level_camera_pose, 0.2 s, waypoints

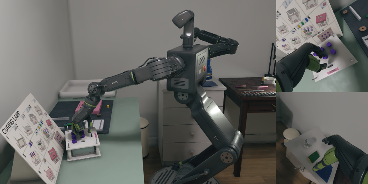R 380 403 2169, -1 100 2, -34 -2 94, 96, tips 15 -12 123, 21 106 124, 4 106 125, -13 107 122, -28 104 102. L -263 566 1137, 16 98 6, 95 -17 27, 23, tips 15 -27 125, 23 -64 124, 6 -67 125, -10 -40 66, -21 -39 58. Base. Camera 661, -1 31 95, 100 2 0
R595601792499600502466498594096t500500500i500500500m500500500r500500500l500500500 L434642534516598506595483527023t500500500i500500500m500500500r500500500l500500500 B500500500

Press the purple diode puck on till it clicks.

L435647535518598506594481527025i500496501
